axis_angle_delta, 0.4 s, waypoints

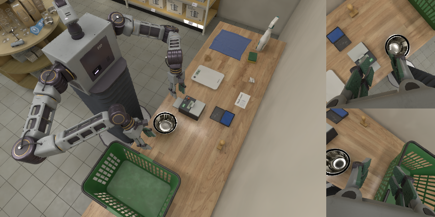R 595 -233 299, 55 6 -84, 27 -96 11, 60. L 570 109 281, 20 -20 -96, -39 -91 11, 50. Camera 860 -438 1205, -29 39 -88, 85 53 -5

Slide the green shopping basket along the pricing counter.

right position: 0.4 -6.1 -0.4; rotation: 0.14 0.05 -0.99 11.8; gripper: 6.0
left position: 0.0 0.0 0.0
